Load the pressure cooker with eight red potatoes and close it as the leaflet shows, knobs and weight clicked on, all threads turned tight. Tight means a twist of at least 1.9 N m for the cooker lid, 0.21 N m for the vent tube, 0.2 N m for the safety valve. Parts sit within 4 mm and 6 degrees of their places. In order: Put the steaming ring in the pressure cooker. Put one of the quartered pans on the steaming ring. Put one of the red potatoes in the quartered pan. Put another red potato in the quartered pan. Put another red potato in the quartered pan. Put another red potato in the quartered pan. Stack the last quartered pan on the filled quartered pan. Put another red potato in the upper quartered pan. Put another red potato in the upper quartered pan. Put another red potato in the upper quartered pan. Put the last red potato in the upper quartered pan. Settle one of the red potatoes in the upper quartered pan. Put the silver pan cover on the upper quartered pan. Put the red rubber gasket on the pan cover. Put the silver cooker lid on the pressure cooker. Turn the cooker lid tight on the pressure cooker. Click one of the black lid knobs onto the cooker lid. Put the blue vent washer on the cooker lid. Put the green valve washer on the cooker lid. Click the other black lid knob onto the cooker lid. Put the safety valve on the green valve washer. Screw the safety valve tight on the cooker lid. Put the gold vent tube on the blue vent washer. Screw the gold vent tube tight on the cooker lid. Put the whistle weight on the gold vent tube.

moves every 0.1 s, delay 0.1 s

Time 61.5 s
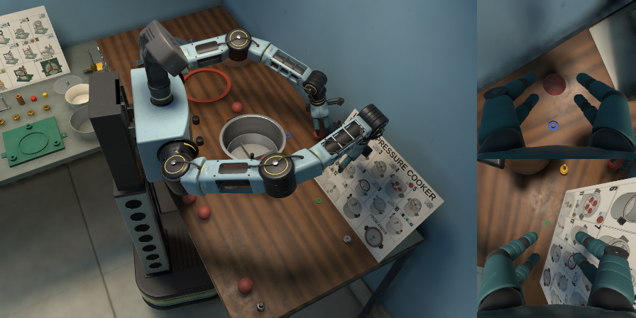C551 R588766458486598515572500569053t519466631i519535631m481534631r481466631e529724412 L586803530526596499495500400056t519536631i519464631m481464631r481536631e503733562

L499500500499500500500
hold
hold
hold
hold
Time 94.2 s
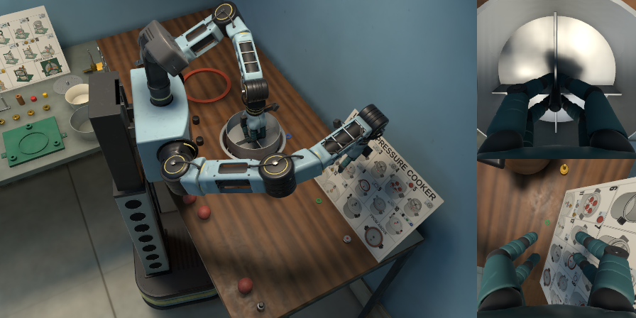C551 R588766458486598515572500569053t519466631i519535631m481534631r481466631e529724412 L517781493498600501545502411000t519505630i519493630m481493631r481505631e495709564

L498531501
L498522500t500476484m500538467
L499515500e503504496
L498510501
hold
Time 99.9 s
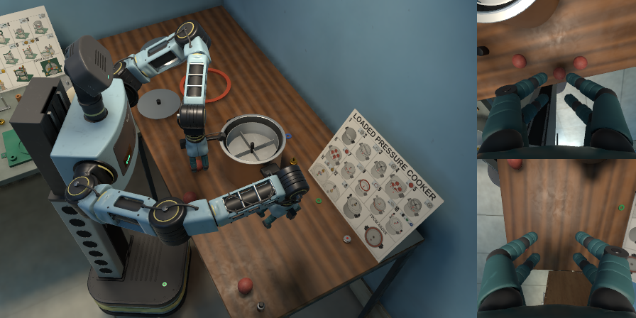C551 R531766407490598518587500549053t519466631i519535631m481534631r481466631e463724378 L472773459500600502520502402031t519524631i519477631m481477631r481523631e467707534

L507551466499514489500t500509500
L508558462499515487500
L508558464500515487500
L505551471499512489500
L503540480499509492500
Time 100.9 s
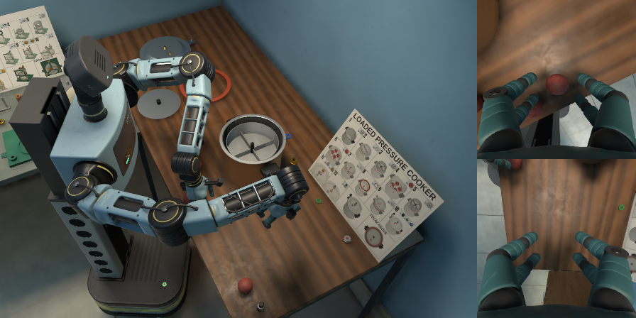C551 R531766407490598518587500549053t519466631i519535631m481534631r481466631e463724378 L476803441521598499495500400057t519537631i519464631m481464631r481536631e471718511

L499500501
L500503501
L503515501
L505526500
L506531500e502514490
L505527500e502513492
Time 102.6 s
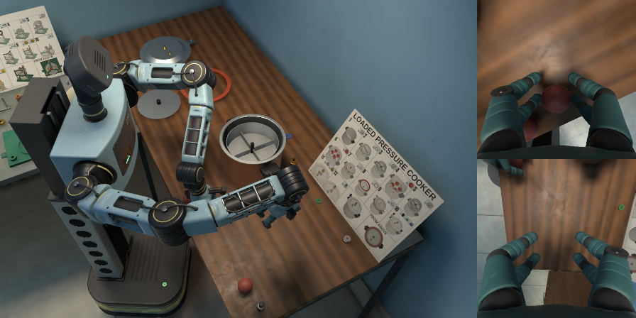C551 R531766407490598518587500549053t519466631i519535631m481534631r481466631e463724378 L479814440521598499495500400034t519522633i519471633m481469632r481530632e472723508

L499500501t500489499i500509500m500509499r500490499
Lt500493499i500509500
Li500509499
Li500509498r500491498
hold
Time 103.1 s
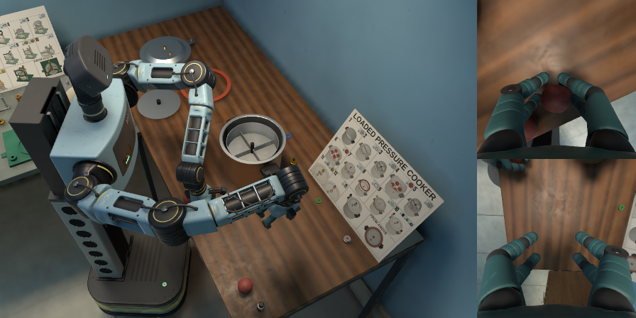C551 R531766407490598518587500549053t519466631i519535631m481534631r481466631e463724378 L479814440521598499495500400009t519509632i519483633m481469632r481529632e472723508

hold
L499494501
L499487501
L499475501
L499465502
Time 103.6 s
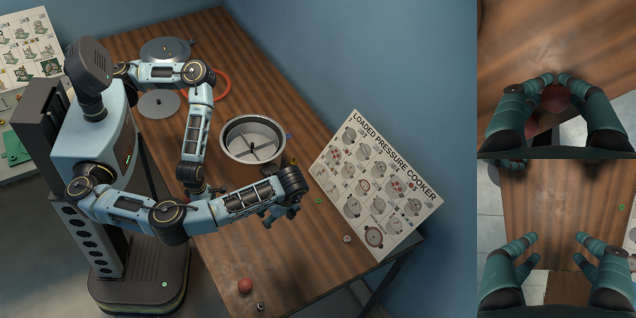C551 R531766407490598518587500549053t519466631i519535631m481534631r481466631e463724378 L479812440521598499495500400004t519509631i519488631m481469632r481529632e472722508

L501455504
L503450508500501500500
L507447515500502500500
L510446522500503500500
L512446527500504500500
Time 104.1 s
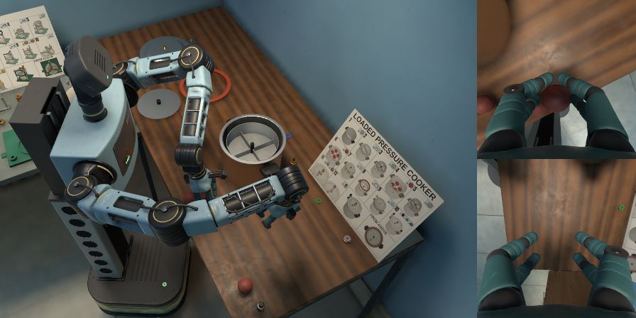C551 R531766407490598518587500549053t519466631i519535631m481534631r481466631e463724378 L480794443521598498494500400004t519509631i519488631m481469632r481529632e471714515

L514446530500504500500
L517446535501505500500
L520448542501505500500
L526456552501507500500e486492552
L531468562501508501500e485500557
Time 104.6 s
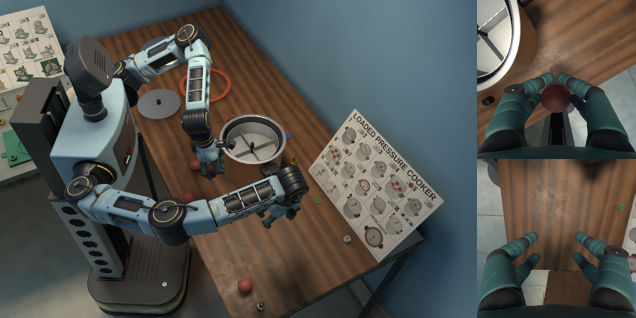C551 R531766407490598518587500549053t519466631i519535631m481534631r481466631e463724378 L487772457521598497487499401004t519509631i519488631m481469632r481529632e467707532

L535479570501509501500e483508559
L536488573501509500500e482514557
L535493571501509500500
L532497565501508500500
R498499500 L526502552501506500500
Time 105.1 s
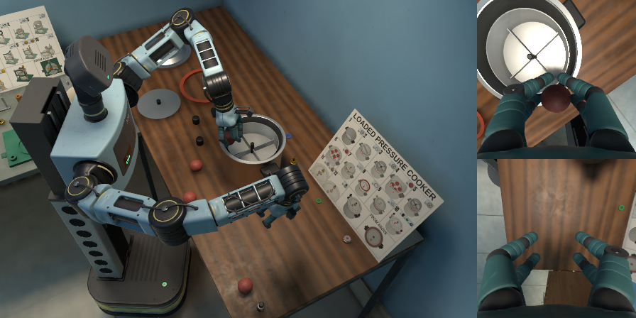C551 R531766407490598518587500549053t519466631i519535631m481534631r481466631e463724378 L502764484520598494474499403004t519509631i519488631m481469632r481529632e460709556

L519506539501505499500
L510506523
hold
hold
hold
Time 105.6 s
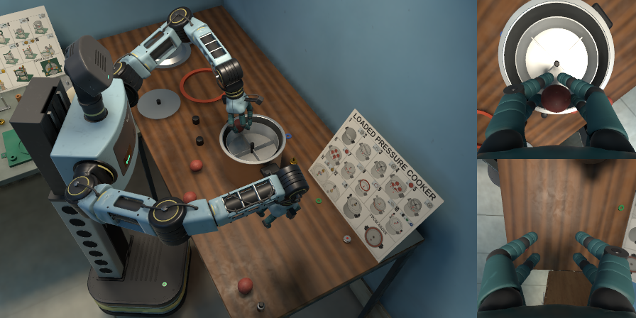C551 R531765408490598518587500549053t519466631i519535631m481534631r481466631e463724378 L509766497520598493469500405004t519509631i519488631m481469632r481529632e456714565

L499500500
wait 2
L499514500
L499528499
L499543500e506513500
L499549500e507514499
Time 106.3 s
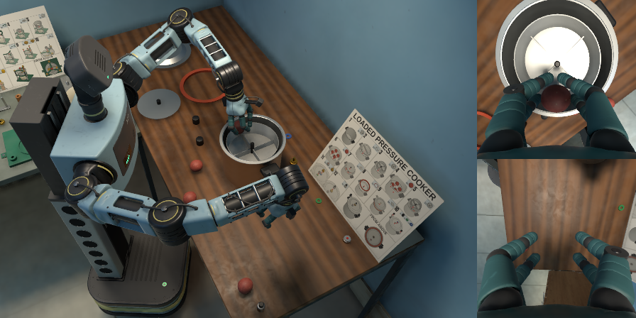C551 R531765407490598518587500549053t519466631i519535631m481534631r481466631e463724378 L509770497520598494469500405004t519509631i519488631m481469632r481529632e457716565

L498548500
L498542500
L498532500
L499522500
hold
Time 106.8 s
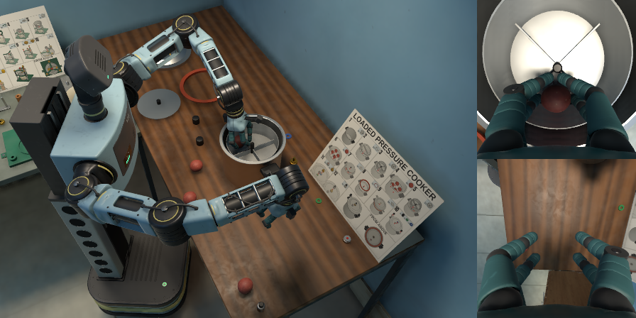C551 R531765407490598518587500549053t519466631i519535631m481534631r481466631e463724378 L509788497520598494469500405004t519509631i519488631m481469632r481529632e459721565

hold
L498501500
hold
hold
hold
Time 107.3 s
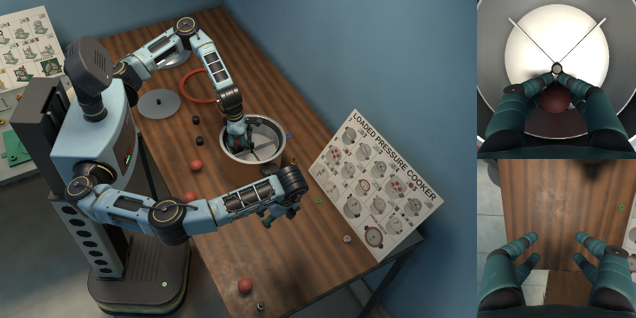C551 R531765407490598518587500549053t519466631i519535631m481534631r481466631e463724378 L509791496520598494469500405004t519509631i519488631m481469632r481529632e460722565

Li500504500m500492500r500510500
Lm500489500r500511500
Lm500489500r500512500
Li500502500m500496500r500505500
Lm500499500r500499500
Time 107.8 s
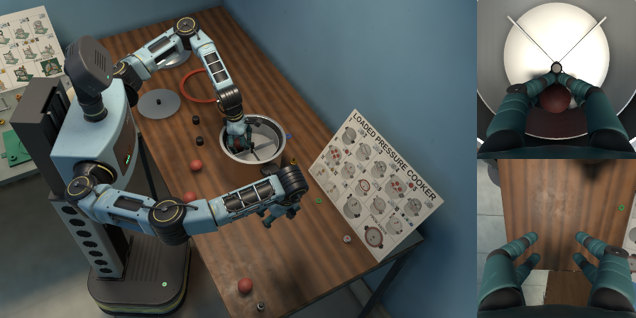C551 R531765407490598518587500549053t519466631i519535631m481534631r481466631e463724378 L508791496520598494469500405000t519508631i519492631m481462632r481538632e460723565

Lm500502500r500495500
Lm500505500r500493500
Lm500507499r500497500
Li500499500m500503500
Lm500500499r500502500
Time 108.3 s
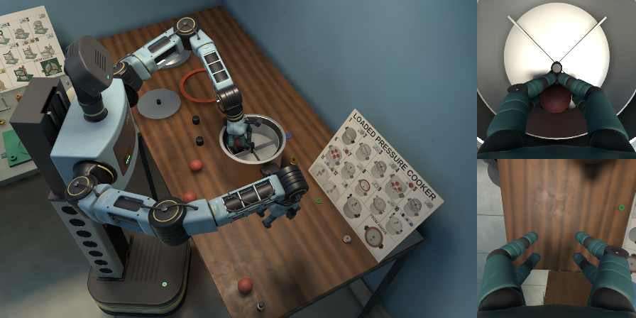C551 R531765407490598518587500549053t519466631i519535631m481534631r481466631e463724378 L509791496520598494469500405000t519508631i519492631m481467632r481533632e460723565

Lm500498500
Lm500498499r500502499
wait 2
L499484500t500520500i500480500m500506500r500493500
L498467500t500526500i500474500m500501500r500499500
L495448500500504501500
L488441499501510502500t500511499m500498500
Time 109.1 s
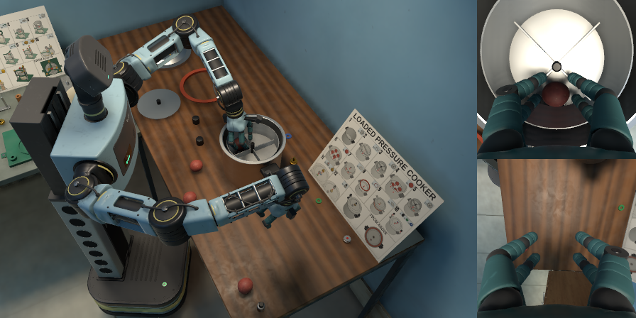C551 R531766407490598518587500549053t519466631i519535631m481534631r481466631e463724378 L508785497521598493469500405037t519528632i519474632m481467631r481532631e459721566

L477453497502522502500e490485504
L466472495503532503500r500501500e490492507
L458489494503540503500e491499509
L455497494502543503500e492504510
L455500494501544503500e492505511
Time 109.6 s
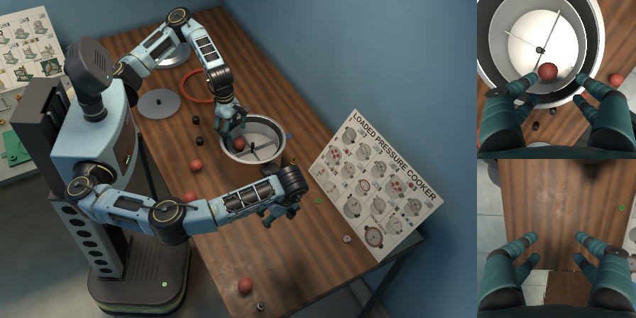C551 R531765407490598518587500549053t519466631i519535631m481534631r481466631e463724378 L497771495515598490436502423052t519534631i519466631m481466631r481534631e455716568

L454501494500544503500
L455501494500544502500
L454501493499544502500
L454505493498544501500
L455513493497542501500
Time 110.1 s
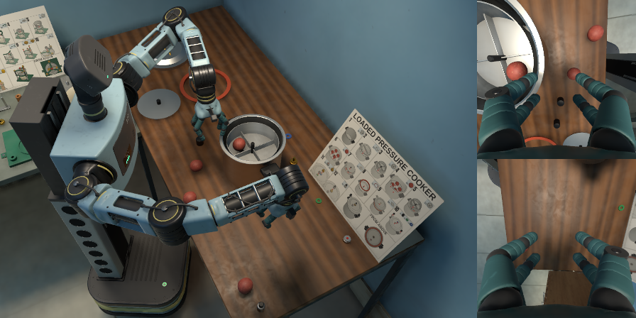C551 R531765407490598518587500549053t519466631i519535631m481534631r481466631e463724378 L479771492505599484403500475053t519534631i519466631m481466631r481534631e451719573

L460532495497538501500e498516507
L467550496497531500500e501521506
L478565497497521500500e505526502
L487569498498512500500e508527500
L493561499e508524499
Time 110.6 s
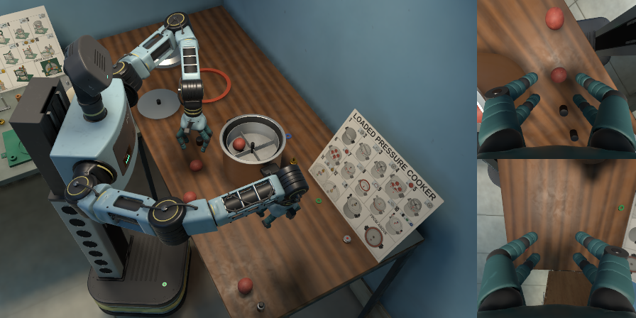C551 R531765407490598518587500549053t519466631i519535631m481534631r481466631e463724378 L465788490496598480402501520053t519534631i519466631m481466631r481534631e451726576

L496547500e507518497
L498528500
hold
hold
hold
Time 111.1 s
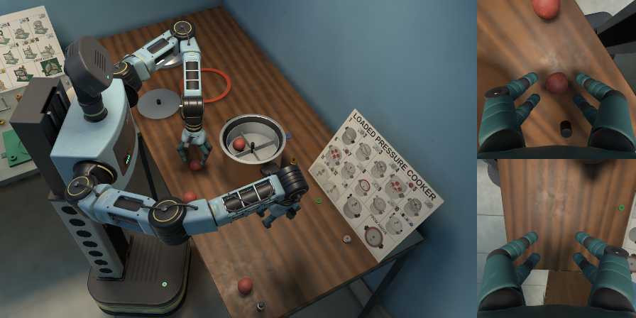C551 R531765407490598518587500549053t519466631i519535631m481534631r481466631e463724378 L464803490496598480403500523053t519534631i519466631m481466631r481534631e453733575

hold
hold
hold
L499499499
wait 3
L500500500t500502500i500498500m500498500r500502500
L499503500
L498515497m500498500
L497526494
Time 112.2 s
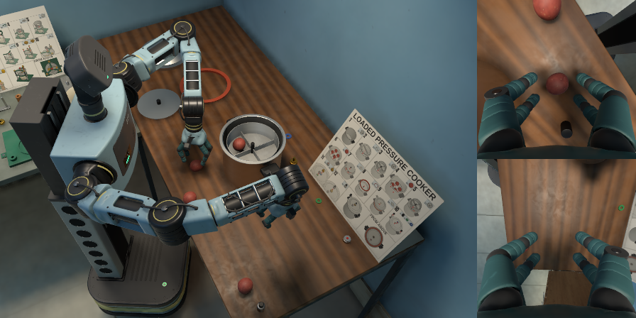C551 R531765407490598518587500549053t519466631i519535631m481534631r481466631e463724378 L464804490496598480403501523055t519536631i519465631m481465631r481535631e453733575

L496531493
L497527494
L498517496
hold
hold
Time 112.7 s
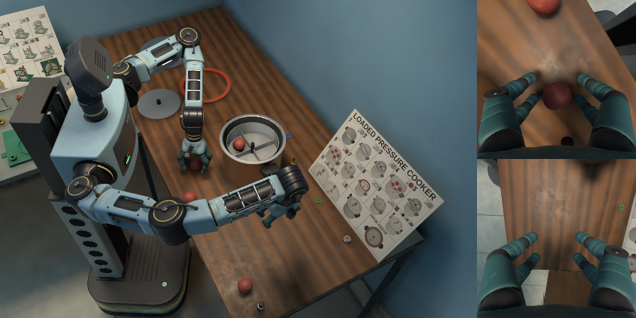C551 R531766407490598518587500549053t519466631i519535631m481534631r481466631e463724378 L464814488496598480403500523056t519536631i519464631m481464631r481536631e457737571

hold
L499500500
hold
Lt500486500i500509500m500510500r500491500
Lt500490502i500505502
Lt500490502i500505502m500510500r500491500
Lt500489501i500506502m500507500r500492500
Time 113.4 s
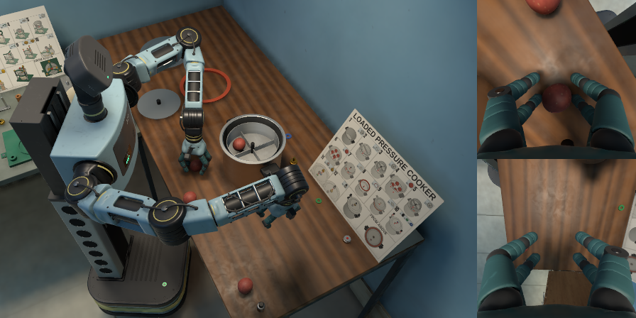C551 R531765407490598518587500549053t519466631i519535631m481534631r481466631e463724378 L464815488496598480403500523041t519527632i519469632m481470631r481531631e457738571

Lt500487500i500508501m500510499r500490500
Lt500486498i500509499r500491499
Lt500490498i500509499
Li500509499
Li500508499
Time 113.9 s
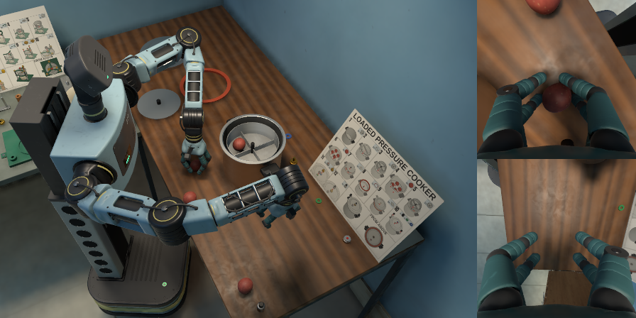C551 R531765407490598518587500549053t519466631i519535631m481534631r481466631e463724378 L464814488496598480403500523014t519510631i519479633m481471632r481530632e457738571

Li500508499
hold
hold
L499494500
L499487500
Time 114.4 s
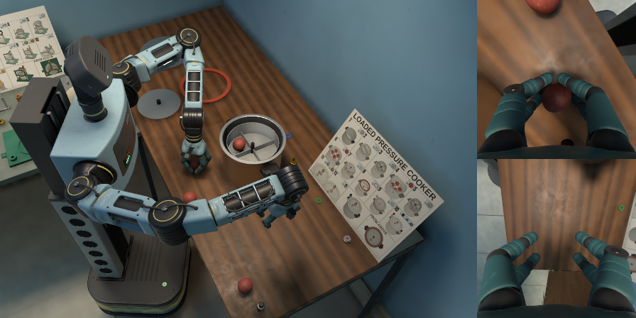C551 R531765407490598518587500549053t519466631i519535631m481534631r481466631e463724378 L464814488496598480403500523004t519509631i519488632m481471632r481530632e457738571

L499476500
L499466500
L499457500
L499452500e493478504
L499449500e493477502
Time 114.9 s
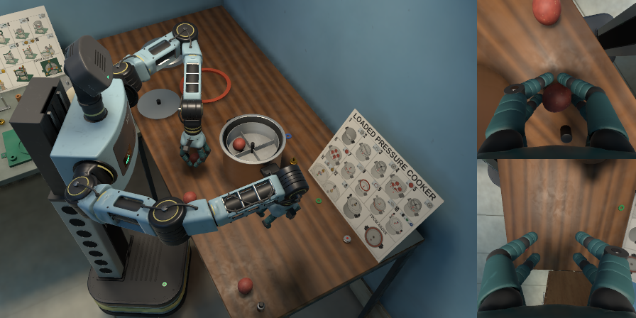C551 R531765407490598518587500549053t519466631i519535631m481534631r481466631e463724378 L464803488496598479403501522004t519508631i519488632m481471632r481530632e455734573

L499448500500500501500e493477501
L500447500
L503448501
L510448503
L519449505500501500500
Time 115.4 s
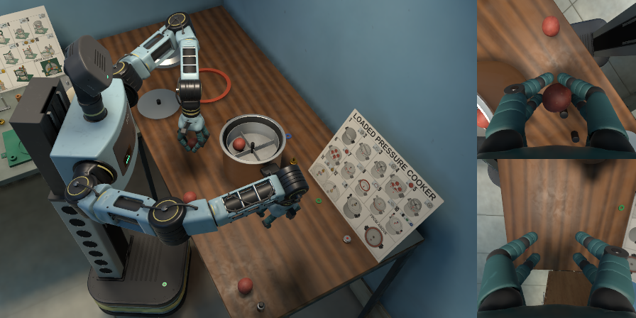C551 R531765407490598518587500549053t519466631i519535631m481534631r481466631e463724378 L464781488496598479403500522004t519508631i519488632m481471632r481530632e452725574

L535455509500502500500
L550464513500503500500e504493494
L564477517500503500500e509496490
L572487519501503500500e514498486
L576493521501503500500e519502482
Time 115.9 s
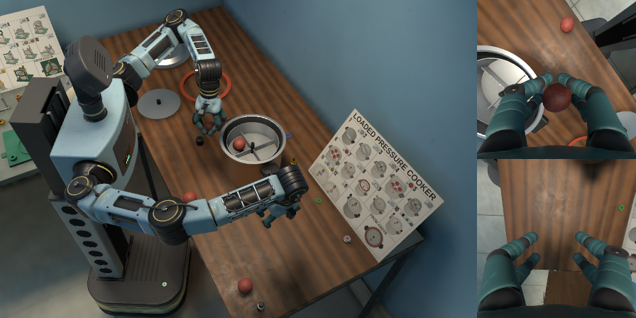C551 R531765407490598518587500549053t519466631i519535631m481534631r481466631e463724378 L482766492494598479403500526004t519508631i519488632m481471632r481530632e452721573

L576495521501503499500e522503478
L572497520500503499500e522502476
L566500518e521500474
L552504514500502498500e518502477
L539507511
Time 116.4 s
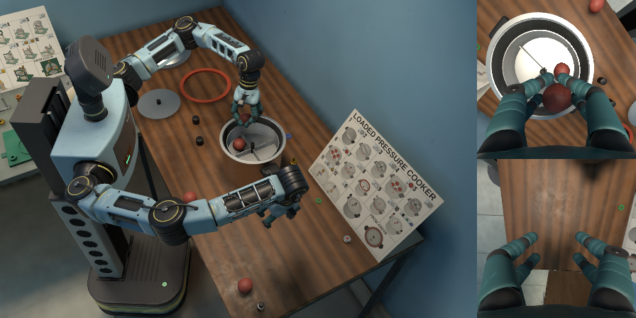C551 R531765407490598518587500549053t519466631i519535631m481534631r481466631e463724378 L512764500492598479405499530004t519508631i519488632m481471632r481530632e460721565

L522506507501501498500
L510504504
hold
hold
hold
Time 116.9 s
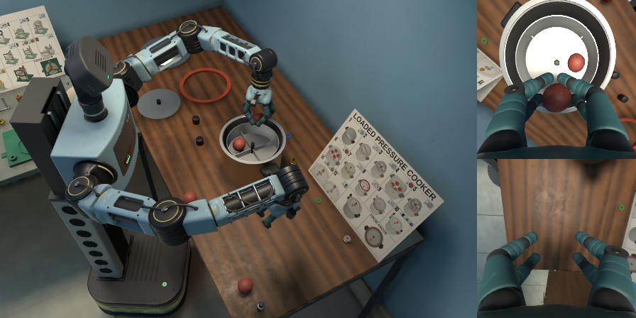C551 R531765407490598518587500549053t519466631i519535631m481534631r481466631e463724378 L520766502493598480405500531004t519508631i519488632m481471632r481530632e463722560

L499514500
L499529500
L498543500
L499548501
L499547501
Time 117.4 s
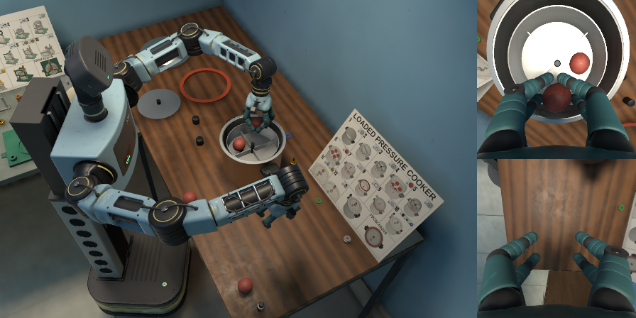C551 R531765407490598518587500549053t519466631i519535631m481534631r481466631e463724378 L520776502494598480405500531004t519508631i519488632m481471632r481530632e464725561

L499543500
L498533500
L498522500
L498511500
hold
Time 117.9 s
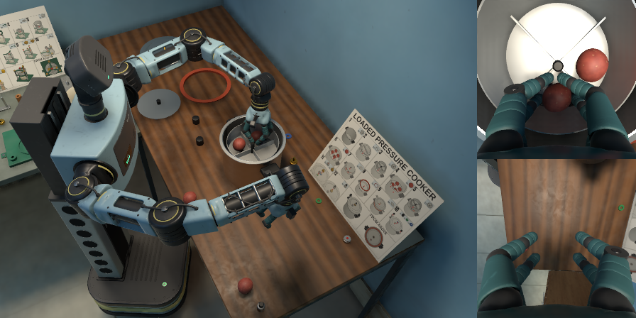C551 R531765407490598518587500549053t519466631i519535631m481534631r481466631e463724378 L520791502494598480405500531004t519508631i519488632m481471632r481530632e464732562

hold
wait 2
Li500504499m500490500r500508500
Lm500489500r500511500
Lm500488500r500511500
Li500501500m500495499r500505499
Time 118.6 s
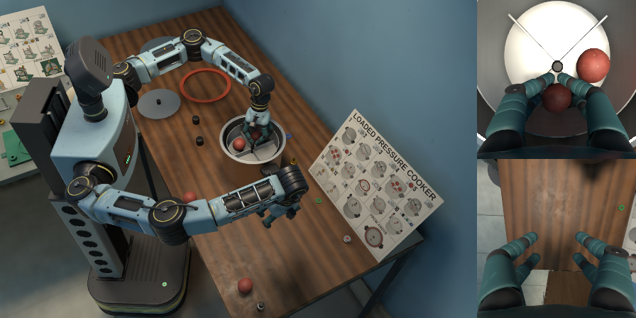C551 R531765407490598518587500549053t519466631i519535631m481534631r481466631e463724378 L520791502494598480405500531002t519508631i519491631m481466632r481534632e464733562

Lm500501499r500499499
Lm500504499r500496499
hold
Lm500502500
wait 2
R487506508500504500500t500498500i500502500m500503500r500498500 L499482500t500521500i500479500m500506500r500494500e501491497
R473512518500508500500 L499464500t500526500i500474500m500501500r500499500e500485497
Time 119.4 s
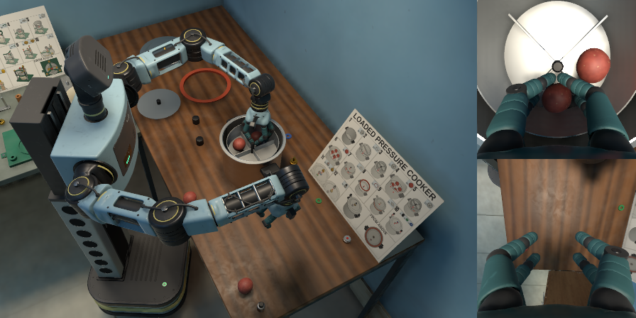C551 R531765408490598518587500549053t519466631i519535631m481534631r481466631e463724378 L520791502494598480405500531002t519509631i519491631m481465631r481536631e464733562

R457520529499513499500t500498500 L499448500e499479496
R445525536499515499500 L495444501e498479497
R439528541500517500500 L482454507503500499500r500501500
R437530544501518501500 L466468515505500499500
R436530545501519501500 L447484525508500498500
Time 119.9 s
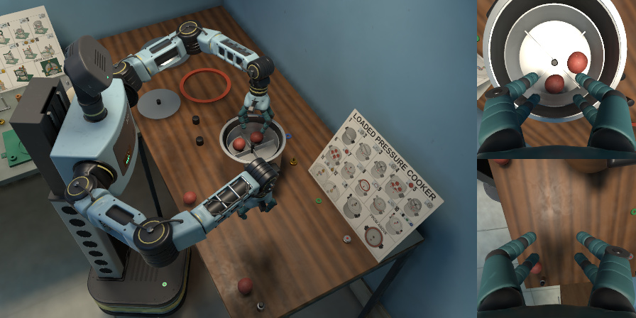C551 R513775420495598517595499532056t519464631i519536631m481537631r481464631e456726365 L518772503495598481405501531052t519534631i519466631m481466631r481535631e462725563

R436530545501519501500e492503490 L433494532510500498500
R436530544501519500500 L426500536511500497500
R436530544501518501500 L426502535511500498500
R436530544502518501500 L439505528510500498500
R437530544502518501500 L456507520e472504518
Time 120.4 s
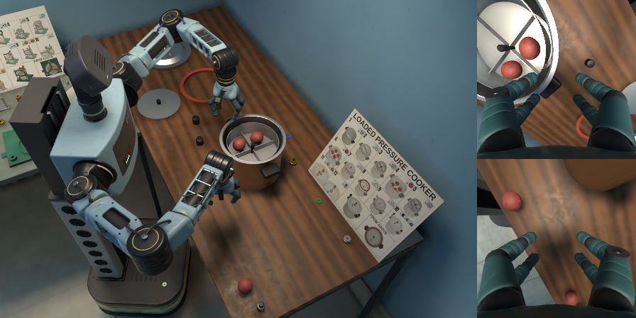C551 R488787439500598518600499505056t519464631i519536631m481537631r481464631e453727361 L491770517500600495405502531053t519534631i519466631m481466631r481535631e447725579

R439531543502518501500 L475507511504500501500e485502509
R441531540502518501500
R451530533502514500500
R463526524502510500500
R478518514502506500500
